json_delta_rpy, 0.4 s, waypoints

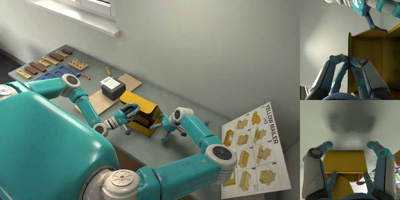R 486 -153 869, 1 48 -88, -71 62 34, 108, tips 0 -60 123, 59 0 123, 0 61 123, -61 0 123. L 449 -22 988, 89 -39 23, -9 -65 -75, 3, tips 0 6 123, 11 0 121, 0 -11 121, -6 0 124. Base. Camera -54 -404 1699, 59 36 -72, 55 -83 3

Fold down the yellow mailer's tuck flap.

{"right": {"position": {"x": -0.4, "y": -0.2, "z": -6.7}, "rotation": {"roll": -1.2, "pitch": 0.0, "yaw": 0.0}, "grip": 0.73, "index": {"index_x": 0.8, "index_y": 0.0, "index_z": -0.2}, "middle": {"middle_x": 0.0, "middle_y": -14.5, "middle_z": 2.0}, "ring": {"ring_x": 7.0, "ring_y": 0.0, "ring_z": 1.0}}, "left": {"position": {"x": 11.9, "y": -2.6, "z": -19.9}, "rotation": {"roll": 1.0, "pitch": -15.0, "yaw": -1.6}, "grip": 0.00, "thumb": {"thumb_x": 0.0, "thumb_y": -12.6, "thumb_z": -7.8}, "index": {"index_x": -14.3, "index_y": -1.0, "index_z": -8.0}, "middle": {"middle_x": -1.0, "middle_y": 15.8, "middle_z": -9.4}, "ring": {"ring_x": 22.1, "ring_y": 0.0, "ring_z": -15.0}}}
